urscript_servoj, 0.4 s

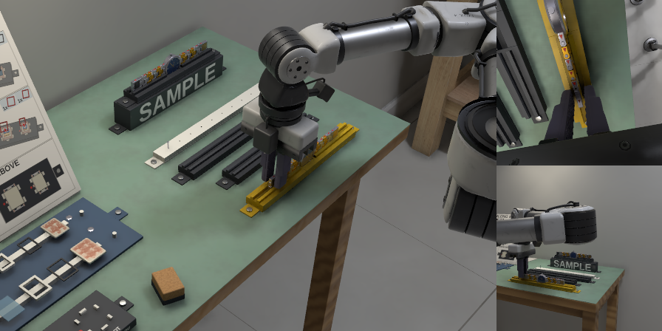R joints 84 96 -83 135 99 -91 -25, 565 -97 856, 0 -1 -100, -97 24 0, 14. Torso joints 547. Camera 227 855 1688, 29 -72 -63, -90 -42 7
servoj([1.4688, 1.6744, -1.4472, 2.3522, 1.7220, -1.5942, -0.4414])
rq_move(222)
set_torso([0.547])

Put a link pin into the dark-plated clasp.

servoj([1.4587, 1.6952, -1.4001, 2.3266, 1.7695, -1.6176, -0.4499])
